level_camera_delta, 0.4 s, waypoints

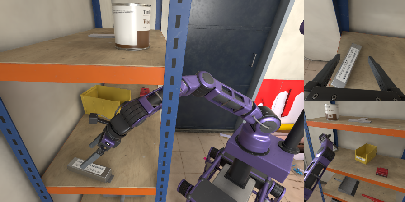R -214 443 389, -68 73 -2, -3 -1 100, 80. Camera 518, 1 49 87, 100 -3 0

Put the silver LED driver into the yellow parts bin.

R491554487500514500500
